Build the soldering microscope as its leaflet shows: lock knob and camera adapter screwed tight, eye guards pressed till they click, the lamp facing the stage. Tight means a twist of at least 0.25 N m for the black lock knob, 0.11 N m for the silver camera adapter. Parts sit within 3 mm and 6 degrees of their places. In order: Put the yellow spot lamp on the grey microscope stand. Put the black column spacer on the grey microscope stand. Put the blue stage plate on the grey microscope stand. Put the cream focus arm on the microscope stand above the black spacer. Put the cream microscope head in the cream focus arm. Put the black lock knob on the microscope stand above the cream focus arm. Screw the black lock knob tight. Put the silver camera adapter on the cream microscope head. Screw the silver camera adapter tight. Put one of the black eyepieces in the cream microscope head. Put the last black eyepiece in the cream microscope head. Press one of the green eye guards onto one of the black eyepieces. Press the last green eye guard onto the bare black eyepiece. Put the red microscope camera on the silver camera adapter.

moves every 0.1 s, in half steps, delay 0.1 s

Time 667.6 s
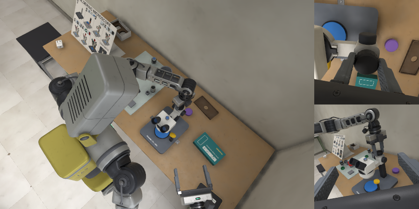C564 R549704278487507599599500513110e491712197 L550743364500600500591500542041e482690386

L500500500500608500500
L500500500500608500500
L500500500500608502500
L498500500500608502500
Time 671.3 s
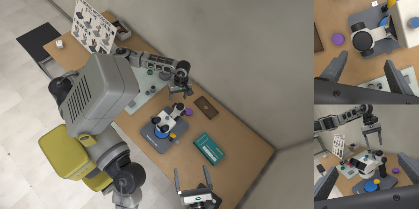C564 R549704278487507599599500513110e491711197 L544733371507597478404500472068e470688401

L483532525485466494500
L484536527489466494500
L484536529491466493500
L484536531491466495500
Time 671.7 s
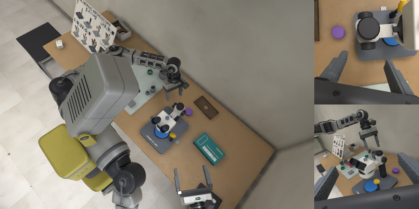C564 R549704278487507599599500513110e491712197 L541739376516594471413500451068e462693407

L484534531491466495500
L482534531495464495500
L480532531497464496500
L481530533498464498500
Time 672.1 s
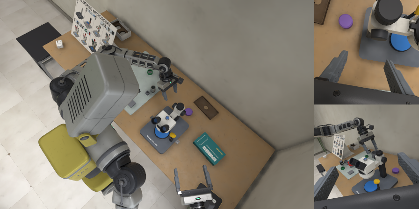C564 R549704278487507599599500513110e491712197 L538747382528592472429500429068e452699412

L483528535498464498500
L481526535500464500500
L479526534500464502500
L479524534501464504500
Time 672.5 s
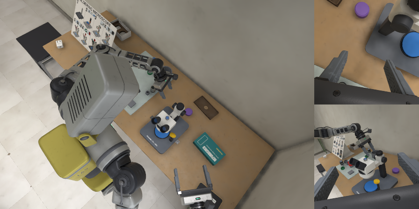C564 R549704278487507599599500513110e491711197 L533754391536591481455500411068e441702416

L479522534503464506500
L479520534503464508500
L479520534501464510500
L477518534502466512500
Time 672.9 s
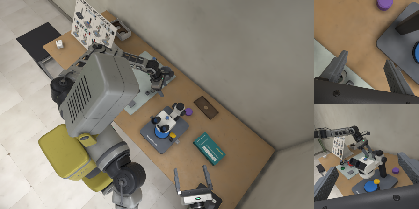C564 R549704278487507599599500513110e491711197 L528759398535593493481500402068e438703416

L476518532502466514500
L476516532500466516500
L478514530498468516500
L478512528496470517500
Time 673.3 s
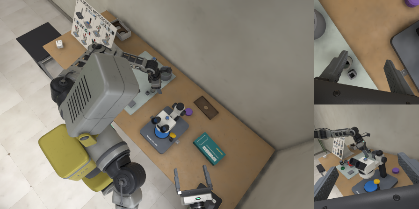C564 R549704278487507599599500513110e491711197 L523763406526597501508500400068e438703416

L476512528497468519500
L476512526497468519500
L478512526495470519500
L479514523493472519500
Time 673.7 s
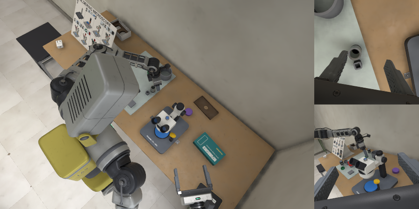C564 R549704278487507599599500513110e491711197 L518765411511599503531499405068e440703416

L481518519494476517500
L486528512496484513500
L493532507499492506500
L498522502
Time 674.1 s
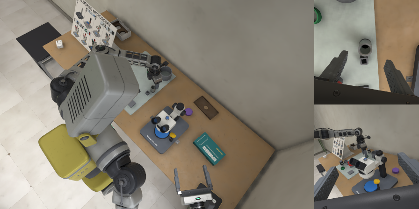C564 R549704278487507599599500513110e491711197 L514770415500600500546500411068e443705414

L500508500500498500500
L500500500
hold
L500502502
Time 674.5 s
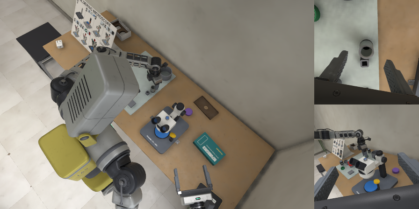C564 R549704278487507599599500513110e491711197 L514772415500600500547500412068e443705414

L500516502500502500500
L498534500
L498548500
L500554498
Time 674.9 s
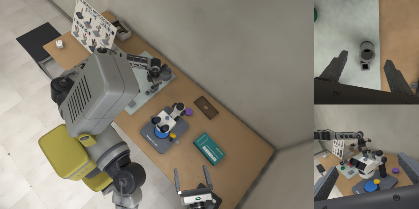C564 R549704278487507599599500513110e491711197 L514779416500600500546500411068e444708413

L500544498
L500530500
L500516500
hold
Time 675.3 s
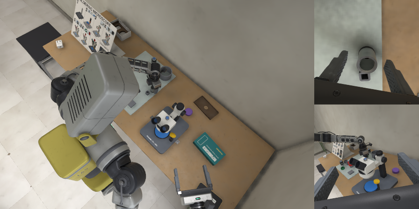C564 R549704278487507599599500513110e491711197 L514786415500600500546500411068e445711411

hold
L500500500500500500460
L500500500500500500460
L500500500500500500460
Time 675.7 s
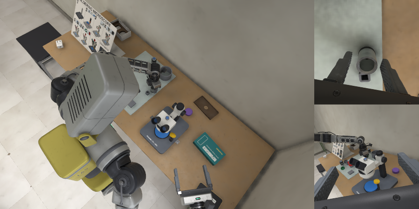C564 R549704278487507599599500513110e491711197 L514786415500600500546500411038e445711411

L500500502500500500490
L500498500500500500490
L500488500500500500490
L500476500
L500462500
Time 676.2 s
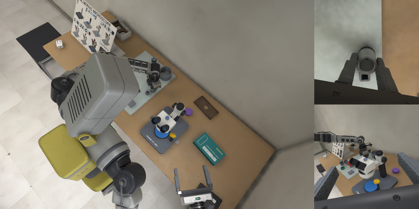C564 R549704278487507599599500513110e491711197 L514784415500600500546500411033e444710412

L502454502
L500460502
L500472500
L500486498
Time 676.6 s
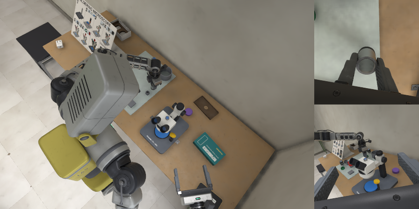C564 R549704278487507599599500513110e491712197 L514776416500600500546500411033e443706413

hold
L500500500
hold
L500498498
L504488487500496500500
L508474473500492500500
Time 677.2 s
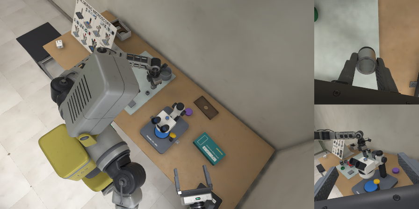C564 R549704278487507599599500513110e491711197 L514774415500600500547500412033e443706414

L512458456500486500500
L515446441500480500500
L516438431500476500500
L518436429500476500500
